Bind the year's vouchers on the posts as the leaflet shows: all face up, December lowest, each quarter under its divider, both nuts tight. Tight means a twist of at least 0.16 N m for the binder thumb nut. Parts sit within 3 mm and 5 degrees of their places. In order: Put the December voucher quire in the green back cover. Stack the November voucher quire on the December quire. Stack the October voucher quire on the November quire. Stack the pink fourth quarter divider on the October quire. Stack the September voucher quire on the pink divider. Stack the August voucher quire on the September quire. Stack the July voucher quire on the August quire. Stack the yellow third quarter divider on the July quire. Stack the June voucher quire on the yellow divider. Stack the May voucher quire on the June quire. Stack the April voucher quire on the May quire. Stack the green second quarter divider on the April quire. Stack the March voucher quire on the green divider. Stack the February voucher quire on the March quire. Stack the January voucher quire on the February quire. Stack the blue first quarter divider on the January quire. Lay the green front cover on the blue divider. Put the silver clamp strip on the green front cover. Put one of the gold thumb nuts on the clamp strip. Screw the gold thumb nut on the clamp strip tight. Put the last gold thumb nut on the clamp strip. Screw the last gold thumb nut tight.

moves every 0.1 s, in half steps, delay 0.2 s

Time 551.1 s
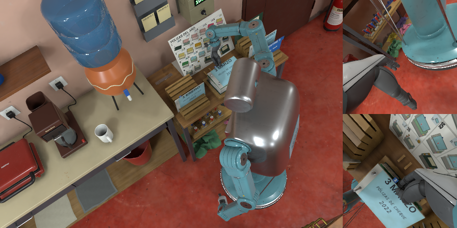C559 R512870543548547426462587531000t519553617i522567627m503564628e561802544 L500976342503599486519486403096t515512623i521394624m504394625e529861330

Rt498491502i500501500m500500499
Rt498495502i500500499
Ri500499500m500499500
hold
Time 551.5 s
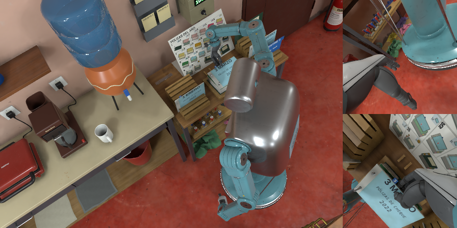C559 R512870543548547426462587531011t518541619i522568627m503565627e561802544 L500976342503599486519486403096t515512623i521394624m504394625e529861330

hold
R496500504504500502500
R493500509507500505500
R491500513509500507500
R489496515511500507500
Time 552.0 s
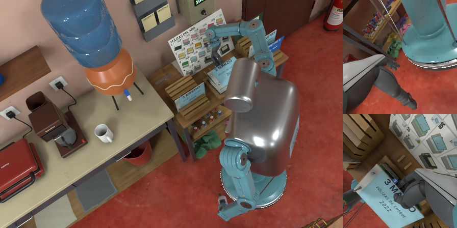C559 R512870543548548427462587532012t517539620i522567627m503565628e561802544 L500976342503599486519486403096t515512623i521394624m504394625e529861330

R490468517517500510500
R491434515523500514500
R497408510527506510500t500497501
R503398506526510504500t499494503
